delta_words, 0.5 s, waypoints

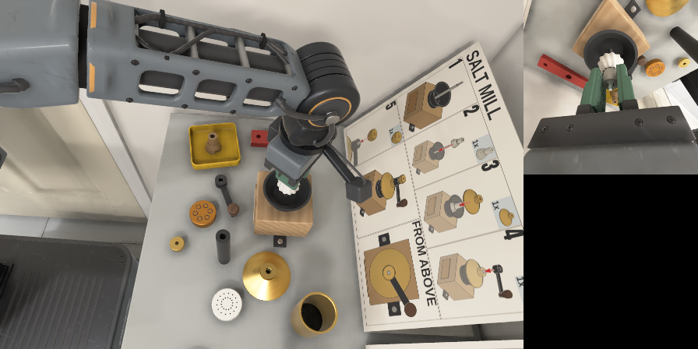R 86 463 266, 0 100 0, -63 0 -78, 18. Camera 1380, 7 87 49, 100 -8 0

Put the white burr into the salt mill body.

R down 40 tipaway 0 open 17
